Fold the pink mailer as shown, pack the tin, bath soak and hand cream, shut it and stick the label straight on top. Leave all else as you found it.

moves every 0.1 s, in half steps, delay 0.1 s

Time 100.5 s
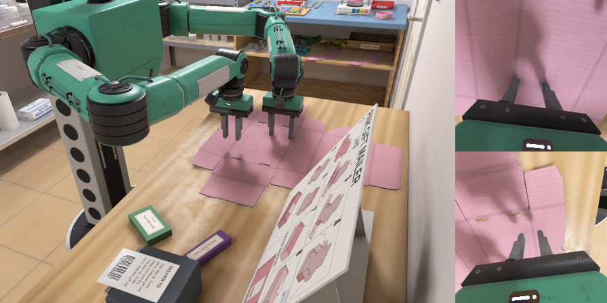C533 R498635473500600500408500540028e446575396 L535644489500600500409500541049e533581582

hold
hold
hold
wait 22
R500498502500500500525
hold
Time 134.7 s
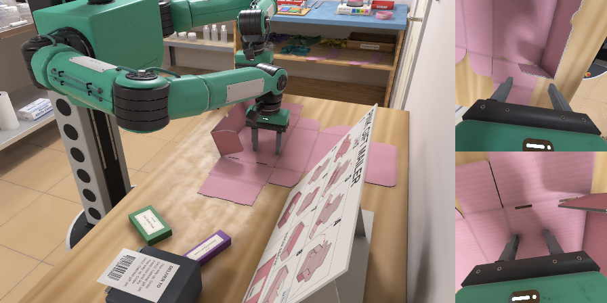C533 R522644466500600500407500536055e455574405 L517621519507600497407507535076e530569612

R517460469500476500500 L540496508500464502500
R508476464500468500496 L540496510498462500493
R504488461500462500500 L540496508498462500500
R502490461500460500495 L542496507500464500493
R502490463500460500500 L542498507500464502500e499494504
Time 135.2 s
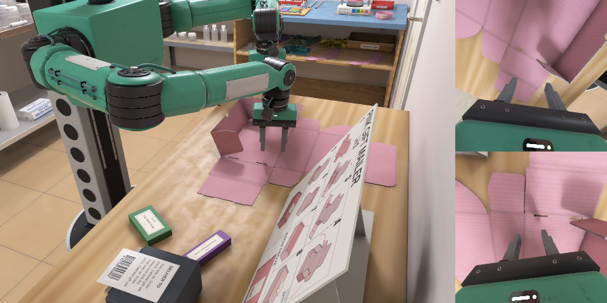C533 R526638458500600500401500510039e453571403 L528620521506600498400506503053e530570615

R504490463500462500495 L542500507500464502493
R504490463500462498500 L541500505498464500500
R502492463500462498495 L541506505498464500493
R502494461500462500500 L539508504500464500500
R502494461500462500495 L539512502500464502493
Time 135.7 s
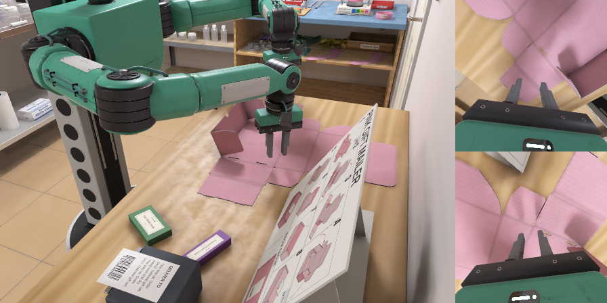C533 R527635448500600500403500476029e449571399 L540621523504600499404504471039e529569616

R500496462500462500500 L537516502500464502500
R498498462500462500495 L537518502498462500493
R496498460500460500500e491498491 L535520500498462500500
R496500462500460500495 L534522499500464500493
R494502462500462498500 L532524497500464500500
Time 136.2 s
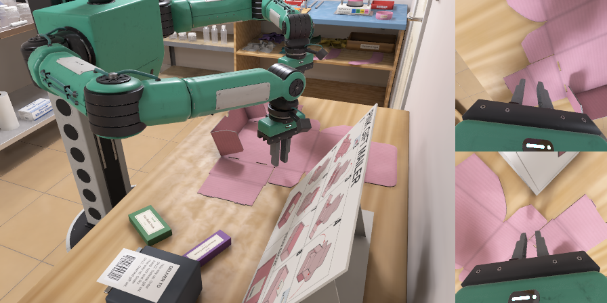C533 R527635438500600500418500443014e445571396 L550626523502600500419502441018e530572615

R492508463500462500496 L530528497500464500493
R492506463500462500500 L530528497498464500500
R490508463500462500500 L530528497498464500496
R488510463500462498500 L530528497498464500500
R488510465500462498491 L528528496500464502495e505508481
